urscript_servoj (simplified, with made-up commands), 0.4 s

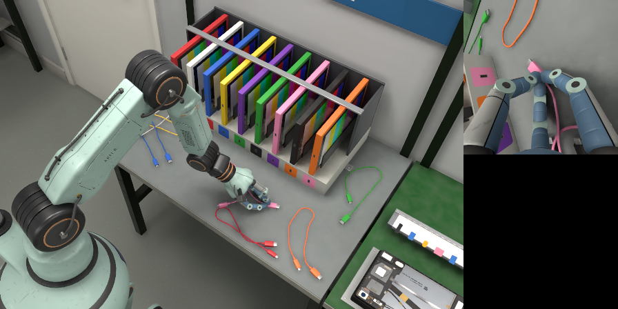R joints 11 46 117 -115 41 -11, 460 -251 15, 29 -67 -68, -26 63 -73, 0, tips 0 -7 148, 8 3 147, -7 3 148. Torso joints 281. Base. Camera -189 -638 1205, 48 38 -79, 61 -79 -1
servoj([0.1901, 0.7994, 2.0382, -2.0143, 0.7119, -0.1943])
rq_move(255)
set_thumb([0.000, -0.007, 0.148])
set_index([0.008, 0.003, 0.147])
set_middle([-0.007, 0.003, 0.148])
set_torso([0.281])
set_base([0.000, 0.000, 0.0000])

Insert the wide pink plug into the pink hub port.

servoj([0.1908, 0.7786, 2.0475, -2.0017, 0.7063, -0.2108])
set_thumb([0.000, 0.001, 0.144])
set_index([-0.002, -0.001, 0.143])
set_middle([0.003, -0.002, 0.142])
